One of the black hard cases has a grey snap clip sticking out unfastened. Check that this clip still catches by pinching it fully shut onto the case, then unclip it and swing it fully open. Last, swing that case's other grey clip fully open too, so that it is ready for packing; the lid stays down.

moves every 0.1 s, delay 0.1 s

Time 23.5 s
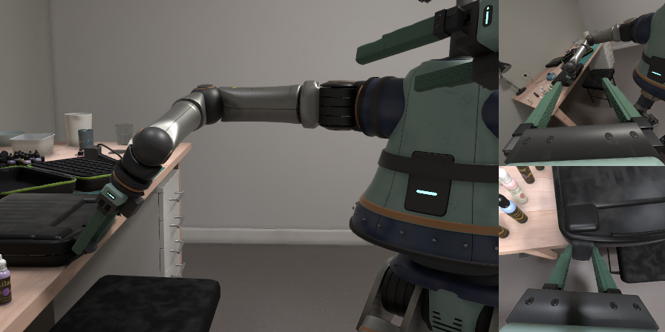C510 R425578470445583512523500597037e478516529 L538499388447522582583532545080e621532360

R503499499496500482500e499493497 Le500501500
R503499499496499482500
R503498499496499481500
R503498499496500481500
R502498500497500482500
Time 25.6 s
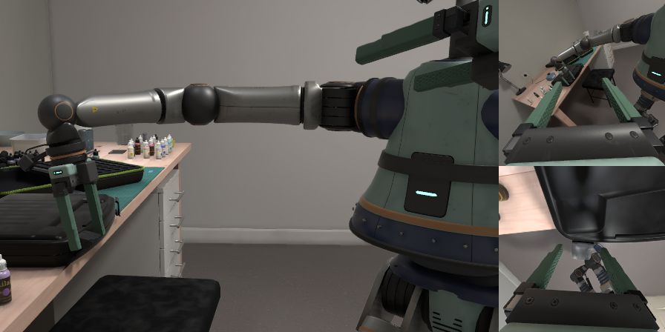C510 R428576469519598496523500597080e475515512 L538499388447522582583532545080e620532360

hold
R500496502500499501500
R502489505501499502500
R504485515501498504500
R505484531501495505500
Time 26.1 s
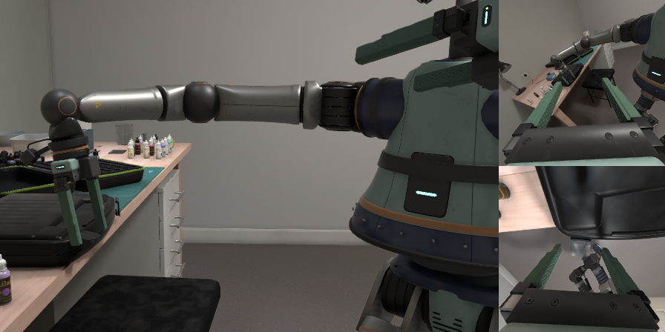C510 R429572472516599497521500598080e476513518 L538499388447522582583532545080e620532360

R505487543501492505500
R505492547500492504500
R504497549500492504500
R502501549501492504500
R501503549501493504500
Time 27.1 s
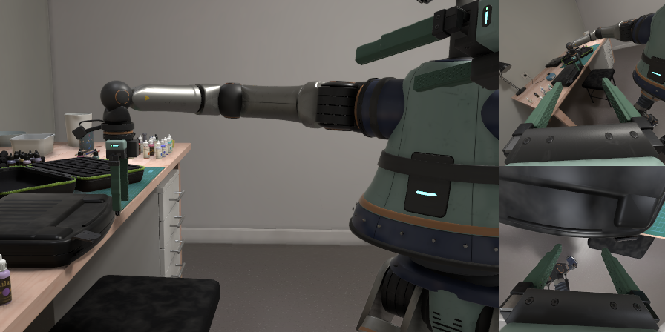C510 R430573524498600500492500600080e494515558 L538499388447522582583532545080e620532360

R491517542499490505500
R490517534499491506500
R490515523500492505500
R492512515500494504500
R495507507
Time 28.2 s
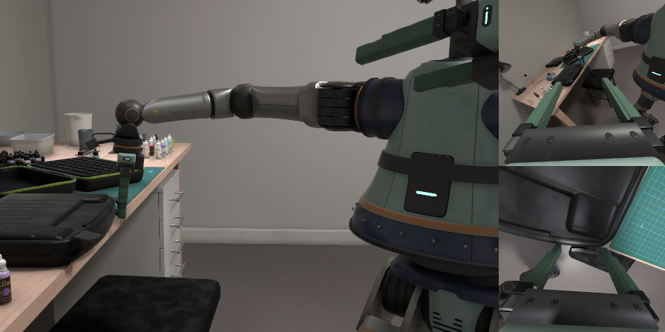C510 R425582541488599497475500597080e500516564 L538499388447522582583532545080e620532360

R490502499502500492460
R493501499502500493460
R497500499502500496460
R499501500501500499460
R500500500500500500460
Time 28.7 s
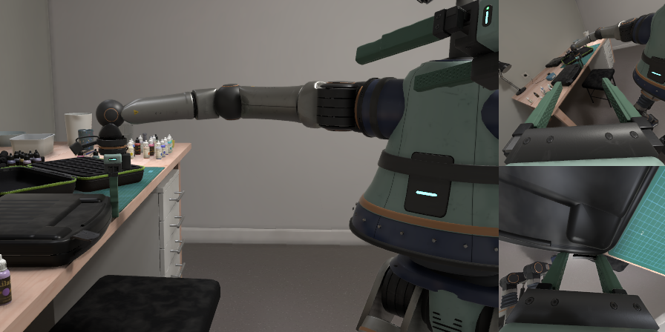C510 R421583541500600500475500597042e491516555 L538499388447522582583532545080e620532360

R500500500500500499490
R504500501501500494490
R508499502503500489490
R511499502504500485500
R510498502503500486500
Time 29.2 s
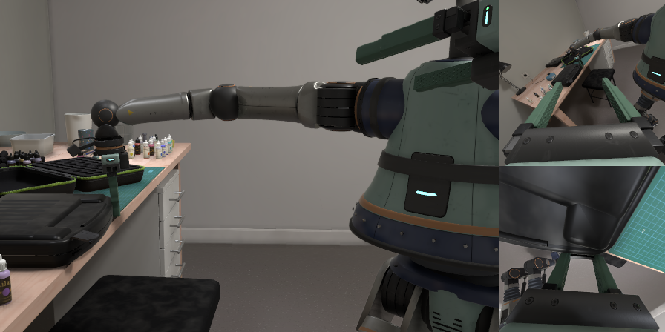C510 R423582541511599503475500597038e486516548 L538499388447522582583532545080e620532360

R506499501502500492500
hold
R501500500500500499500
hold
hold
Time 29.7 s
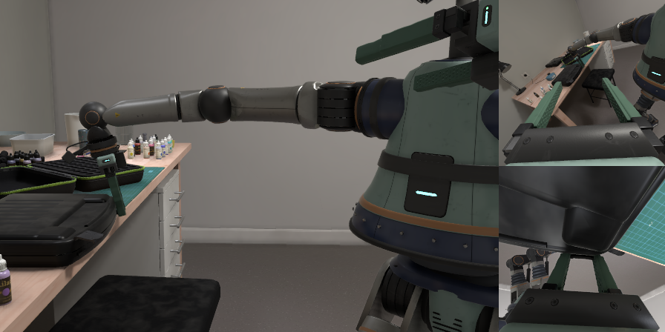C510 R426582542522597506475500597038e483517543 L538499388447522582583532545080e620532360

R500500501499500503522
R500499501498500508500
R500499500496500512500
R500499500496500515500
R500499500496500517500
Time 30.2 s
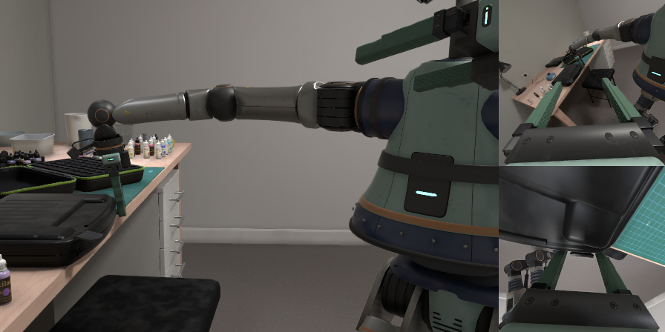C510 R426582542511599503475500597059e489516552 L538499388447522582583532545080e620532360

R499498500495500517500e530504532 Le501500500
R499498500495500517500
R500499499495500517500
R500499500495499517500
R499499500495499518500
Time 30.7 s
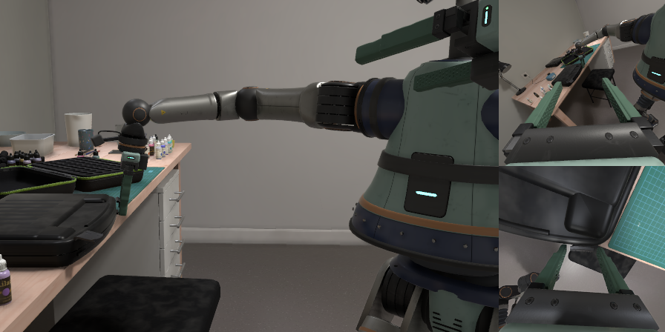C510 R426581542476597494475500597060e508518571 L538499388447522582583532545080e621532360

R499499500495500517500
R499498500495500517500e528509514
R498499500496500517500
R498499500495500517500
R498499500495500517500
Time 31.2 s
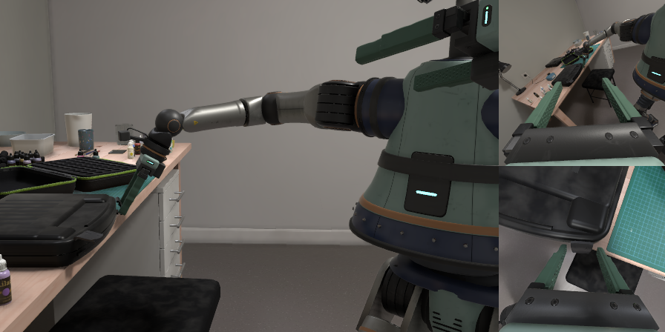C510 R425580542449585487475500597060e520521577 L538499388447522582583532545080e621532360

R498498500495500518500
R498498499496500518500
R497498499496500517500e522522502
R497498500495500517500
R498498500495500516500
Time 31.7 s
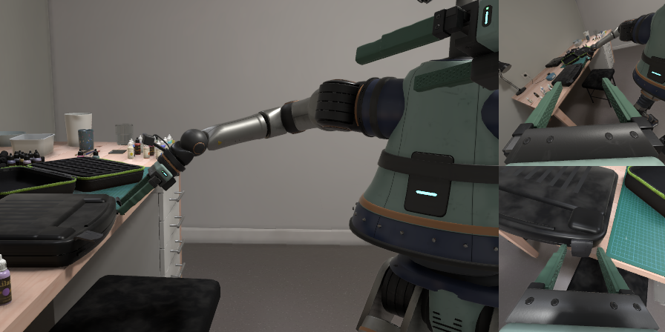C510 R424579541424562481475499597060e533528580 L538499388447522582583532545080e621532360

R499499499497500513500
R499500499498500509500
R499500500499500505500
hold
hold
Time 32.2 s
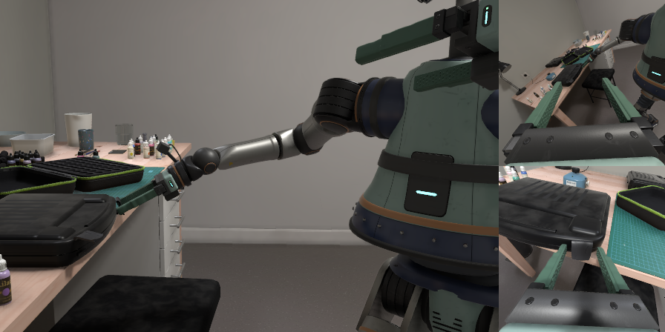C510 R423579541413544478475500597060e542541578 L538499388447522582583532545080e621532360

hold
R498501500500500500460
R496502499500499500460
R496502498500499500460
R498502499500500499460
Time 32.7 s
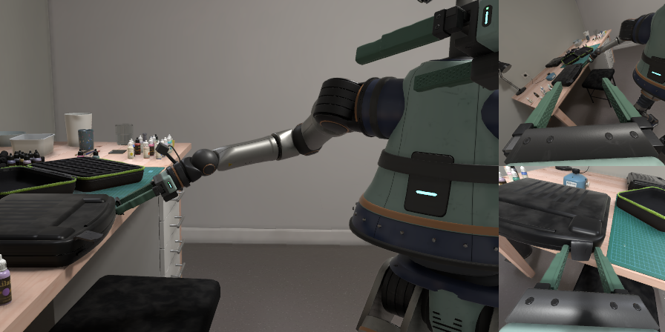C510 R422579541413544477474500597041e540540578 L538499388447522582583532545080e621532360

R499501499501500496460
R501501500502500492500
R502501501503500487500
R503500501504500483500
R503500501505501481500
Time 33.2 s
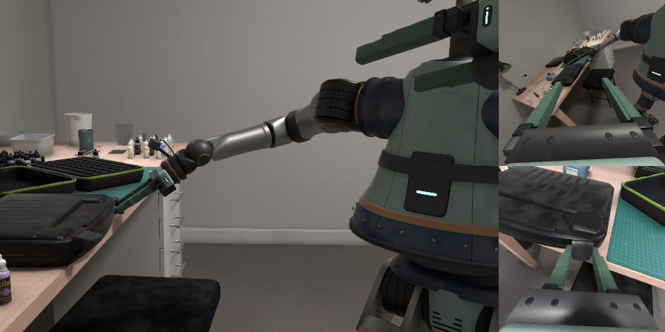C510 R423579541423560479474500597037e533528580 L538499388447522582583532545080e621532360

R502500500505501481500
R502500500505501482500
R502500500504501482500
R503499501504500482500
R503499501504500482500e475497489
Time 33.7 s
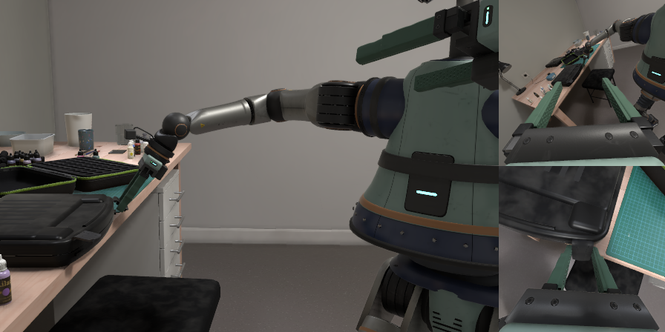C510 R424579541446583486474499597037e522519578 L538499388447522582583532545080e621532360

R502499500504501481500
R502499500504501481500
R502498500504500482500
R502498501504500482500
R502498500504501481500
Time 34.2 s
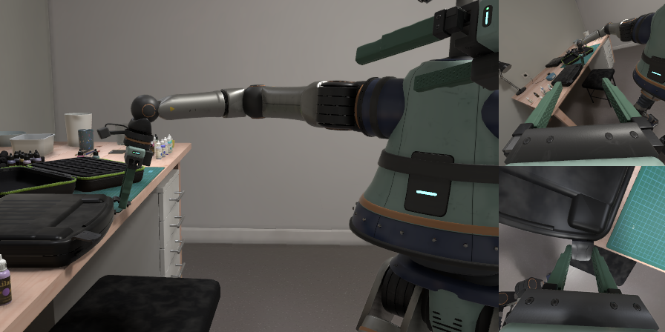C510 R426577542481598496474499597037e504516568 L538499388447522582583532545080e621532360

R501498500504501481500
R501498501504500481500
R501499501504500483500
R501500500503501486500
R502500501502500489500
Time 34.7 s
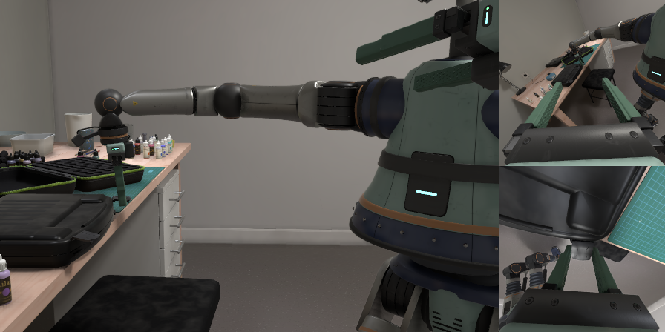C510 R426576541510599503474499597038e491515555 L538499388447522582583532545080e621532360

R502501501502500492500
hold
hold
hold
R501501501501500497540
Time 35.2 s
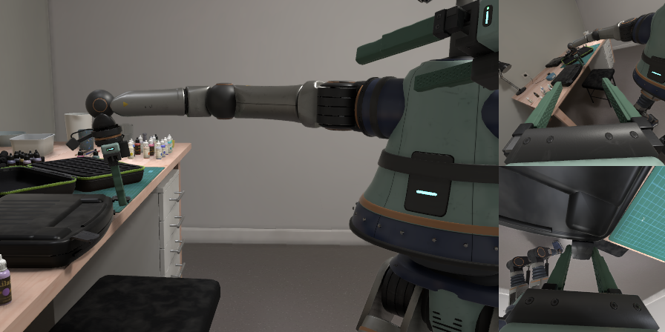C510 R426576541516599504474500597037e487515549 L538499388447522582583532545080e621532360

R501500501501500497540
R501500500500500498538
hold
hold
hold
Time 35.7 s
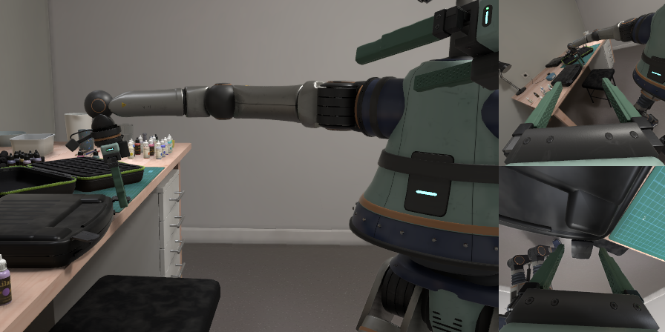C510 R427576542518598504475500597078e486515548 L538499388447522582583532545080e621532360

hold
hold
R499496500500500501500
R499490500500500503500
R501482500499500506500
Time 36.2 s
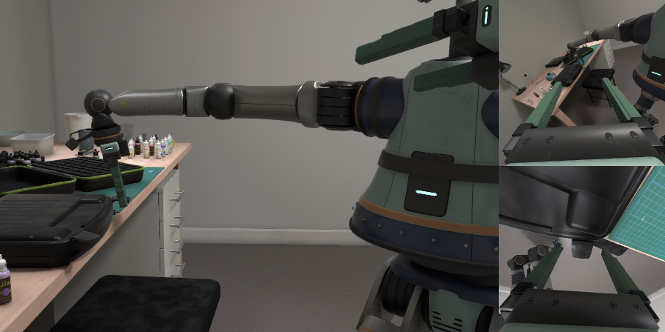C510 R426575542517598504474500597080e486515548 L538499388447522582583532545080e621532360

R503474501497500510500
R508474503496500513500
R516482505496500514500
R521488506496500515500e542511537
R524492507496500515500
